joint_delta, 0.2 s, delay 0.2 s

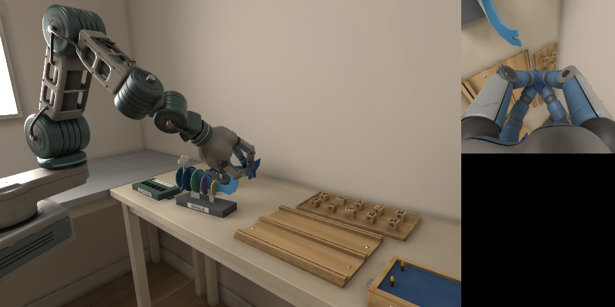R joints 6 92 23 118 -44 9 0, 401 -461 159, 64 -42 -64, 0 -84 54, 2, tips 0 -10 157, 10 0 157, 0 11 156, -11 0 156. Torso joints 576. Base. Camera -316 -695 383, 91 35 -24, 34 -94 -6

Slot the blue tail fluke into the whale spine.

R528508501492399611412498t500526483i463499468m499464472r536499472 B500500500
